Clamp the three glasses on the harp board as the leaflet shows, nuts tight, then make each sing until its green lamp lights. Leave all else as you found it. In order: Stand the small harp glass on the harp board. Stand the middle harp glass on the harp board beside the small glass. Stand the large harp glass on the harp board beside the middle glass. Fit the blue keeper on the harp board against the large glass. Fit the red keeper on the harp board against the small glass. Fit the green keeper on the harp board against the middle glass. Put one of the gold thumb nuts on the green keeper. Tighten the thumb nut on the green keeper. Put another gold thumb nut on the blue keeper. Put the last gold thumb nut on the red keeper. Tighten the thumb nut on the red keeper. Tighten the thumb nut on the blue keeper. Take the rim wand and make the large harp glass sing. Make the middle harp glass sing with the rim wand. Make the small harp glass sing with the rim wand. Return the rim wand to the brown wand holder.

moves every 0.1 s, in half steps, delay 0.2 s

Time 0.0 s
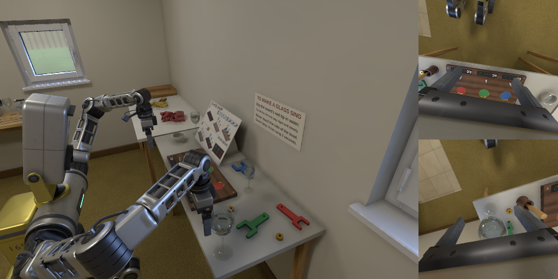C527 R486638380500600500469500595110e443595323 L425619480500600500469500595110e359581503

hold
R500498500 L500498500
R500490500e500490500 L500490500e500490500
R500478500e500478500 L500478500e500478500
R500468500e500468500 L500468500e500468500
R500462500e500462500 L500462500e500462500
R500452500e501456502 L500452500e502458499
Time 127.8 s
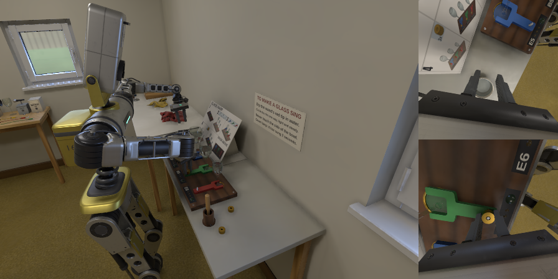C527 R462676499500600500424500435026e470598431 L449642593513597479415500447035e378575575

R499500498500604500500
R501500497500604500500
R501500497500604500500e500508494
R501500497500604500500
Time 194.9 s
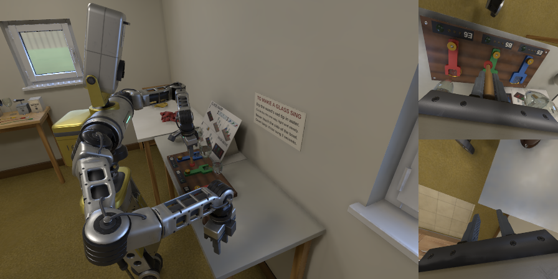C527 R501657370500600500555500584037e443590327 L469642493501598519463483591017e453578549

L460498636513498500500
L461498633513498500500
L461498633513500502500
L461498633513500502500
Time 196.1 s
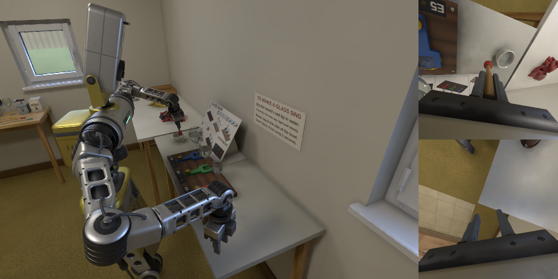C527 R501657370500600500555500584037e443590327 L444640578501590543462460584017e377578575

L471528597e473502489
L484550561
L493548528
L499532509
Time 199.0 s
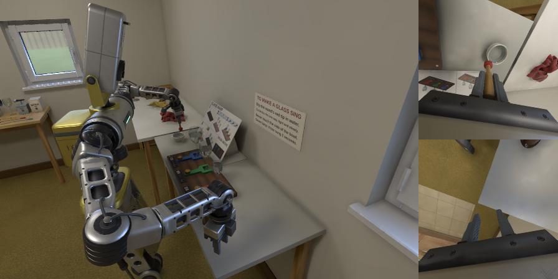C527 R501657370500600500555500584037e443590327 L446637588501594535462468587017e372578574

L562414407470500500500
L561416410472500499500
L559420415475500501500
L553430423477500502500
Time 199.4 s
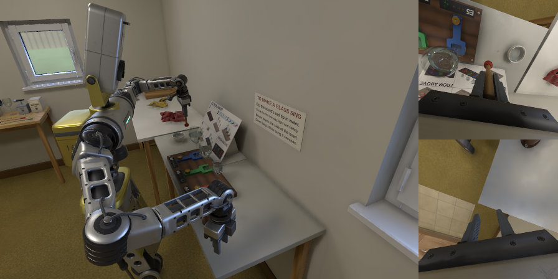C527 R501657370500600500555500584037e443590327 L459619568500599514462487592017e388576577

L539460443485500501500e553474494
L525492463494500500500e528482496
L513514483497500499500e508496499
L504524494e498506501
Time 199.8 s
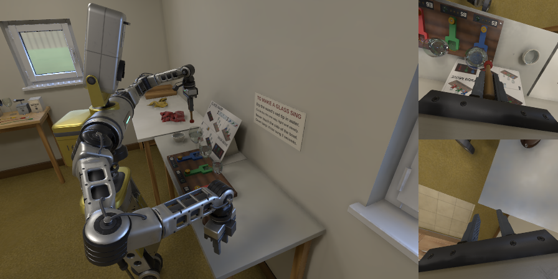C527 R501657370500600500555500584037e443590327 L469608554499600501462499593017e403571576

Re502494499 L500524500e496508501
L501516502
L501510502
L500508500
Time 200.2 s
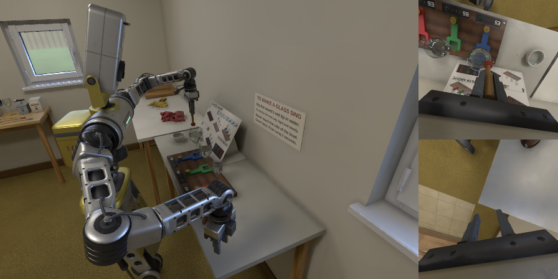C527 R501657370500600500555500584037e443590327 L470612553500600500463499593017e404571576

L500506500
hold
hold
L489506493
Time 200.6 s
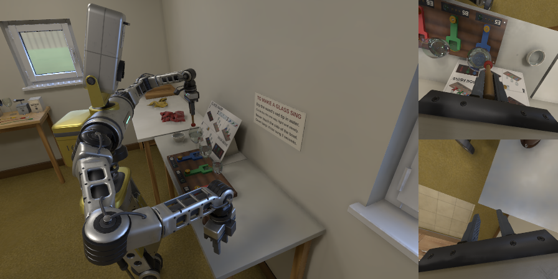C527 R501657370500600500555500584037e443590327 L470613553500600501463499593017e404571576

L479506484
L471506468
L473506454
L487506447
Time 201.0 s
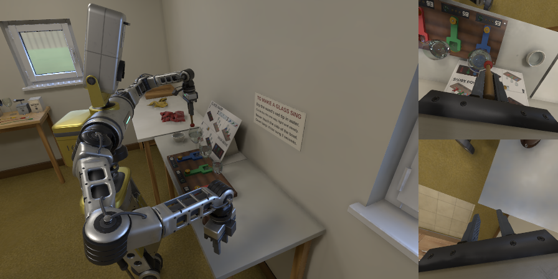C527 R501657370500600500555500584037e444590327 L468613551501600501462499593017e402572577

L506506445
L525506451
L539506461
L550506480
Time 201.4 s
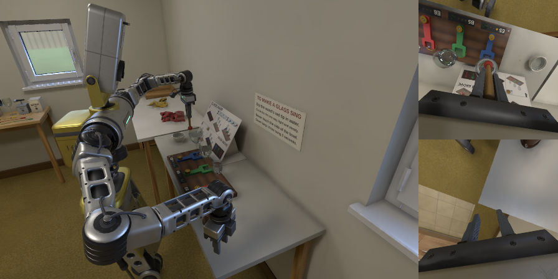C527 R501657370500600500555500584037e444590327 L467613541500600502462498593017e405571576

L554506497
L551506518
L544506533
L528506547
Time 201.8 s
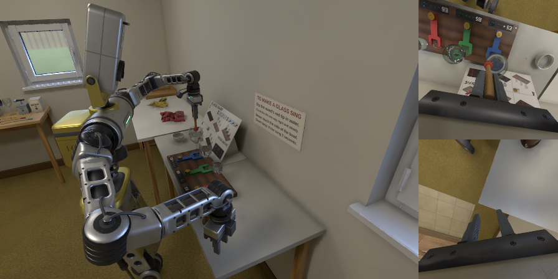C527 R501657370500600500555500584037e443590327 L476613538498600500463499593017e415569574

L511506555
L491506557
L473506550
L458506536
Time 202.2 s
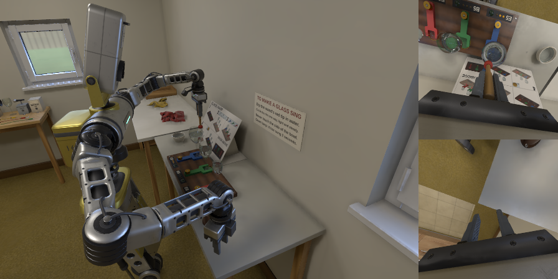C527 R501657370500600500555500584037e443590327 L481613547500600499463501593017e416570574

L448506521
L445506501
L447506483
L458506466
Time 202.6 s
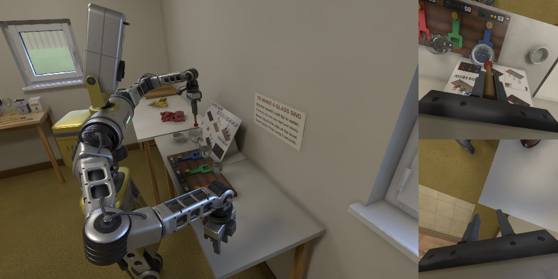C527 R501657370500600500555500584037e443590327 L473613553501600500463500593017e407572576

L470506453
L491506446e516492498
L508506446e532484495
L528506454
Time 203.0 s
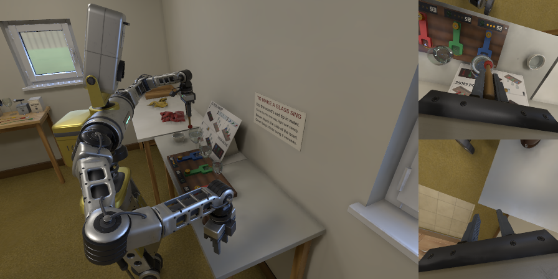C527 R501657370500600500555500584037e444590327 L466613545501600502462499593017e402572577

L540506464
L543506478
L537506491
L523506498
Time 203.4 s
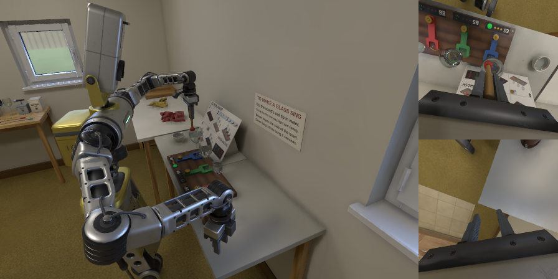C527 R501657370500600500555500584037e444590327 L471613537499600501463498593017e411569575

hold
hold
hold
L504494501
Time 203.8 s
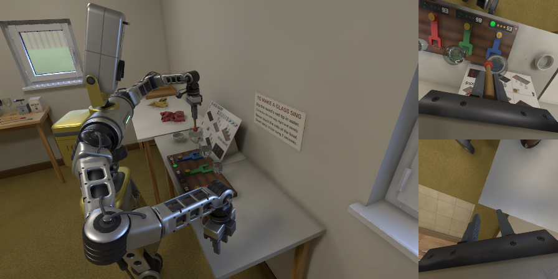C527 R501657370500600500555500584037e444590327 L475613537499600501463499593017e415569574

L507480495
L513472476
L523474451
L537492425
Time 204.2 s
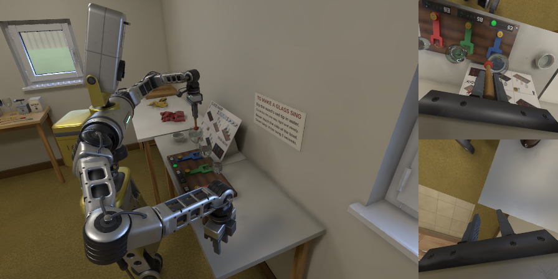C527 R501657370500600500555500584037e444590327 L476610536500600500462500593017e415568574

L545512412
L536528428
L520536455
L508536482e512504493
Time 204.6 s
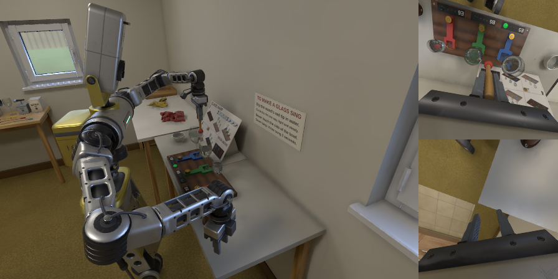C527 R501657370500600500555500584037e444590327 L483610520499600501463499593017e428565568

L502532495
L500522500
L498516501
L501510502
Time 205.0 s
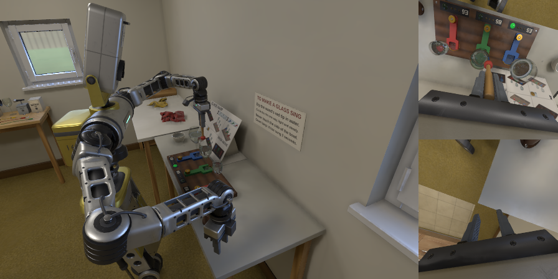C527 R501657370500600500555500584037e444589327 L485617516500600500463500593017e433566566

L499508498
L489506493
L479506484
L474506469
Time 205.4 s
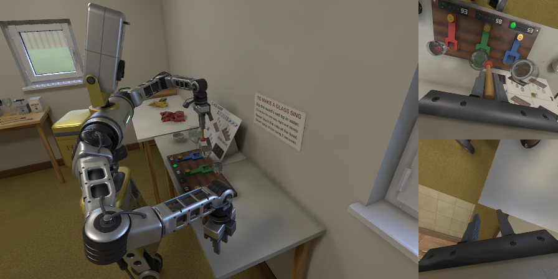C527 R501657370500600500555500584037e444589327 L485619516500600501462499593017e433567566

L477508453
L491508446
L510508445
L529508456
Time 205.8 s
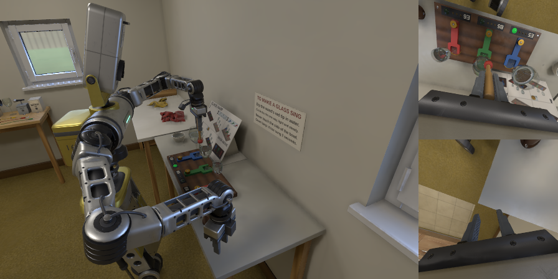C527 R501657370500600500555500584037e444590327 L481619510501600502462499593017e434567565

L544508469
L554508489
L554508508
L547508530
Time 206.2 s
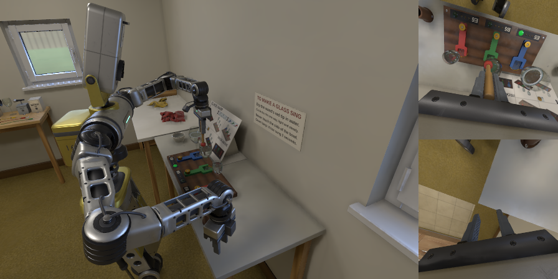C527 R500657370500600500555500584037e444590327 L487619502498600501463498593017e443566559

L533508545e490496508
L513506555e477496519
L495506557
L475506547
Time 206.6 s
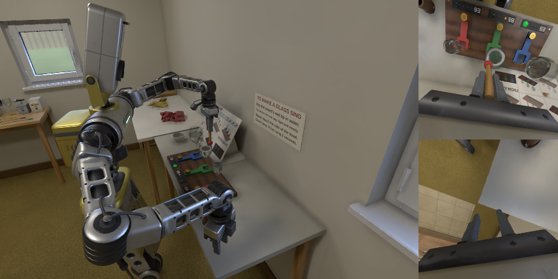C527 R501657370500600500555500584037e443590327 L495619508499600499463500593017e444566558

L458506536
L447506517
L444506499
L451506477
